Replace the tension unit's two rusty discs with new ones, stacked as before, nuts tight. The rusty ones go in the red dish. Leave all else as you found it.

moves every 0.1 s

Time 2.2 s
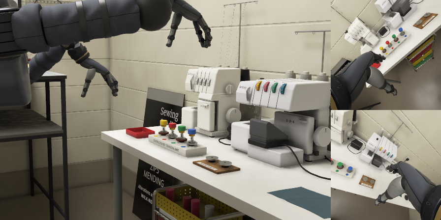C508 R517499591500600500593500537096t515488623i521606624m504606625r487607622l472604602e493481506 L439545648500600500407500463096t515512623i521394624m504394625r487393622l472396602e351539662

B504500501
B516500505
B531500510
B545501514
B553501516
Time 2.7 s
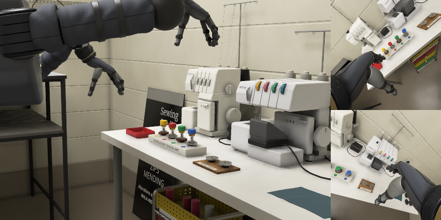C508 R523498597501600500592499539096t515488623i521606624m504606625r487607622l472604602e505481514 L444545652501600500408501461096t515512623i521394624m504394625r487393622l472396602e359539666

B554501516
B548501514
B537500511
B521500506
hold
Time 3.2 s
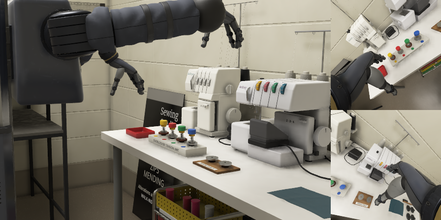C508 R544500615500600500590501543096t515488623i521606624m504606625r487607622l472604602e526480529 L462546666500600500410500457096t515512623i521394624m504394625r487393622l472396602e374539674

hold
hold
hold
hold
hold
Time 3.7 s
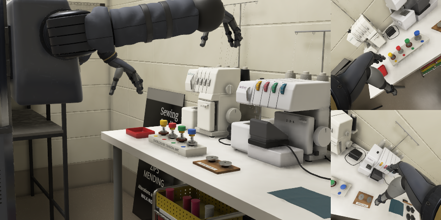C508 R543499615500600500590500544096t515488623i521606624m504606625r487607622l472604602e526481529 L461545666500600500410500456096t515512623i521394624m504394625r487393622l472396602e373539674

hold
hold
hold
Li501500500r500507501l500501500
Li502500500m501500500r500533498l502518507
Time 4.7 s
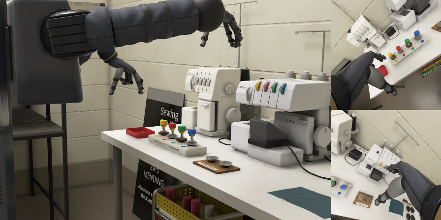C508 R543499615500600500590500543096t515488623i521606624m504606625r487607622l472604602e526481529 L462545666500600500410500456096t515512623i524395624m506394625r490460572l478461566e374539674

Lr500500495l501500494
R500500498 L500500500500501500500t500493501i500510501m500508500l500500496
R499500494 L502501501500503500500t500488501i500515501m500512500
R498500488 L504502501500507500500t500488501i500513500m500512500
R498500480 L505503502500511500500t500488500i500511500m500512500
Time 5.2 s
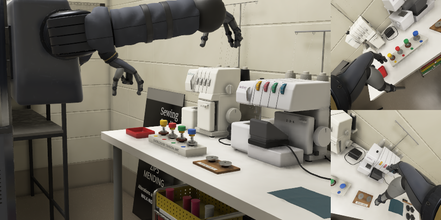C508 R543499613500600500590500544096t515488623i521606624m504606625r487607622l472604602e527481526 L462546666500600500408500461079t515501624i524409625m506405625r490460567l479461560e373539674

R497500471 L507503503500515500500t500487500i500512500m500512500
R496499463 L509504504500518500500t500487500i500512500m500512500
R495499456 L510505504500519500500t500488500i500512500m500512500
R494500450 L510505505500519499500t500489500i500505500m500511500
R494500447e499503451 L510504505500519499500t500497500i500504500m500505500
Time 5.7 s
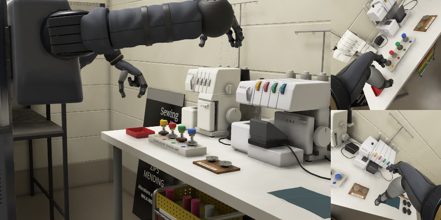C508 R541499592500600500590499543096t515488623i521606624m504606625r487607622l472604602e529484508 L467548669500600500400500493043t515483624i524426625m506424625r490460567l478461560e373538675

R494500446e494495445 L509504504500519500500t500498500m500504500
R494500446e489493444 L509505504500519500500
R493499446 L510505504500519500500t501488498i499507499m500507498r500499498l500500498
R493499447 L510505504500519500500t500497500i500502500m500502500r500499499l501500500
R494500447 L510505505500519499500i500499500m500499500
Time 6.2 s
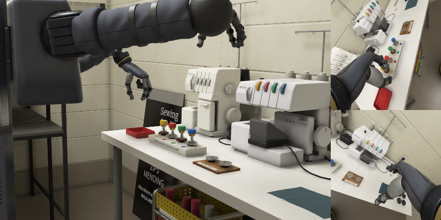C508 R538499566501600500590499544096t515488623i521606624m504606625r487607622l472604602e524485478 L472550671500600500403500525030t516476624i523431625m506430624r490460565l478461559e379536678

R494500446 L509505505500520499500r500500501l500500501
R493500446 L509505504500520500500t500502500
R493500446 L510505504500519500500t500501500
R494500447 L510505505501519500500
R494499449 L509505505501519500500
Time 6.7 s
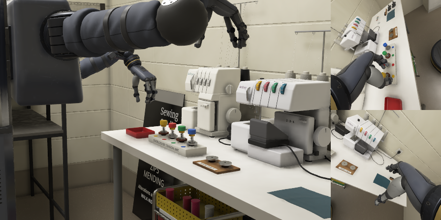C508 R535499534500600500590500544096t515488623i521606624m504606625r487607622l472604602e508489452 L478554674500600500421500561036t515478624i524428625m506428625r490460566l478461560e389536680

R494499453 L509505504500519500500
R495500459 L510505504500519500500
R497500467 L510505505500519500500
R498500476 L510505505500519500500
R498500484 L510505505500519500500
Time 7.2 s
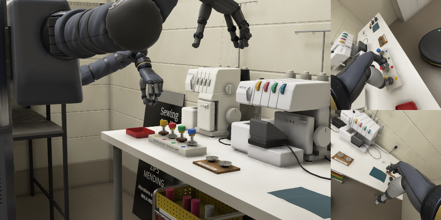C508 R533499514500600500590500544096t515488623i521606624m504606625r487607622l472604602e488491436 L482556676500600500444500583036t515479624i524428625m506428625r490460566l478461560e403536681

R499500491 L510506505500519500500e523491502
L510505505500519500500e520484505
L509505505500519500500e519481506
R500500500 L510505505500519500500e520481505
L510505504500519500500e521480504
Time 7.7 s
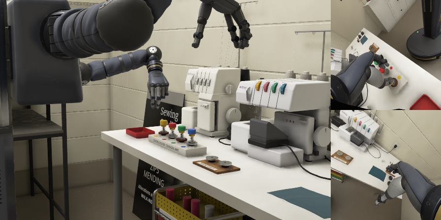C508 R532499511500600500590500544096t515488623i521606624m504606625r487607622l472604602e486491435 L488559679500600499481500598036t515479624i524428625m506428625r490460566l478461560e415529683

L510505504500519499500e522481502
L509505504500519499500e523482500
L509505505501520500500e525482498
L510505505501520500500e526483496
L510506504500519500500e526483495
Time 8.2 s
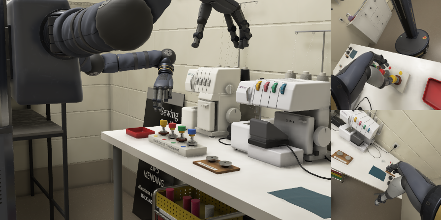C508 R532499511500600500590500543096t515488623i521606624m504606625r487607622l472604602e486491435 L493562681500600500518500598036t515479624i524428625m506428625r490460566l478461560e428519682

L510508504500518500500e526486492
L509512505500517500500e524493488
L507514503500514500500
L504514502501509500500
L502512501501505500500
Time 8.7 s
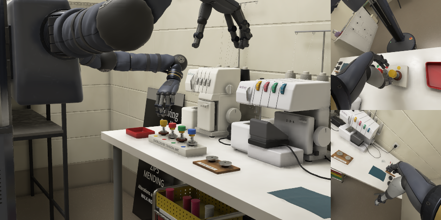C508 R532499511500600500590500544096t515488623i521606624m504606625r487607622l472604602e486491435 L498568683500600500544500590036t515479624i524428625m506428625r490460566l478461560e440515678

L500508500
L500504500
hold
hold
hold
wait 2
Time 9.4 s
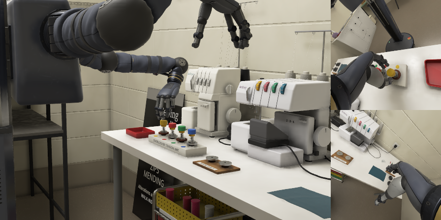C508 R532499511500600500590500544096t515488623i521606624m504606625r487607622l472604602e486491435 L498571683500600500545500589036t515479624i524428625m506428625r490460566l478461560e441516677

L499504499
L499508499
L500511500
L500511500
L500508499
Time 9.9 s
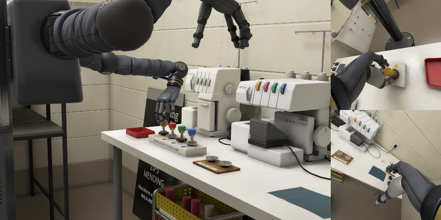C508 R532499511500600500590500544096t515488623i521606624m504606625r487607622l472604602e486491435 L497575683500600500545500589036t515479624i524428625m506428625r490460566l478461560e441518676

L500504500
L500502500
hold
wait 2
Lt500495500i500505500m500504500
hold
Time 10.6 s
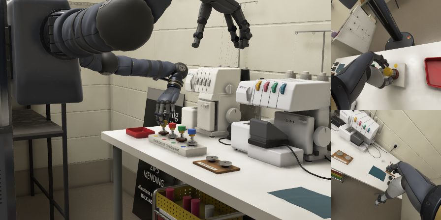C508 R532499511500600500590500544096t515488623i521606624m504606625r487607622l472604602e486491435 L498576683500600500545500589034t515478624i524429625m506429625r490460566l478461560e441518676

Lt500495500i500505500m500504500
Lt500496500i500504500m500504500
Lt501488497i499506499m500505499r500500499l500500499
Lt503472490i498514496m500512495r500500497l501500497
L500500500500493500500t504463483i497519493m500516492
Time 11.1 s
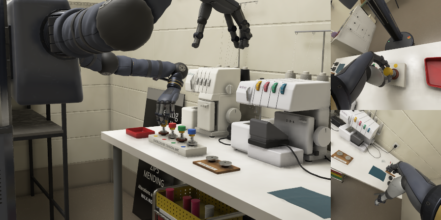C508 R532499511500600500590500544096t515488623i521606624m504606625r487607622l472604602e486491435 L498576683500600500545500589021t515471624i524434625m506435624r490460565l479461558e441518676

L499499500500480500500t504469487i498516494m500512494r500500497l501499497
L499499500500467499500t504473490i498516495m499511496r500500497
L500499500500456499500t504481494i499510497m499507498r500500497l500500498e457507519
L500499499500449499500t504483495i499509498m500506498r500500497l500500498
L500499499500447500500t504485496i498508498m500505498r500500497l500500498
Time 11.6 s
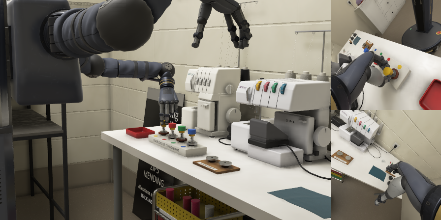C508 R532499511500600500590500544096t515488623i521606624m504606625r487607622l472604602e486491435 L497576683500600501482499598021t514471624i524435625m506436624r490460560l479460554e424522683

L500499499500447500500t504488497i498507499m500504499l500499498
L500499499500447499500t504490497i499506498m500503499r500499497l500499498
L500499499500450498500t503491498i499505499m500502500l500499498e454491509
L500499499500455499500t503492498m500501500
L500499499499459499500t503490498r499499499l500499499
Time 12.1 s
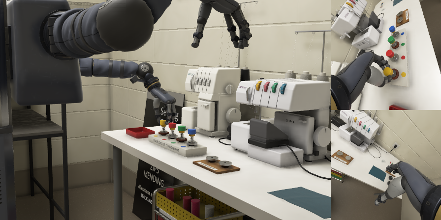C508 R532499511500600500590500544096t515488623i521606624m504606625r487607622l472604602e486491435 L497576683499600501410499544022t515472624i524435625m506436625r491459557l478459551e399520688

L501500499499461499500m500502499
L501500499500462500500t503490498r499498499
L501500499500461501500t503491498
L501500499500459500500i499504499
L501500499501457500500t503492499m500501500
